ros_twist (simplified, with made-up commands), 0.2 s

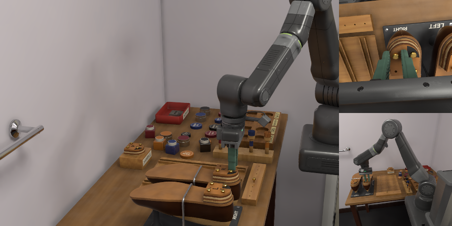R 342 452 170, 0 0 -100, 0 100 0, 19. Base. Camera 128 1652 783, 30 -89 -35, -95 -30 -4

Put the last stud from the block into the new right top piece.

twist: {linear: {x: -0.002, y: -0.010, z: 0.065}, angular: {x: 0.00, y: 0.00, z: 0.00}}
gripper: {position: 0.024}
cmd_vel: {linear: {x: 0.000, y: 0.000}, angular: {z: 0.00}}
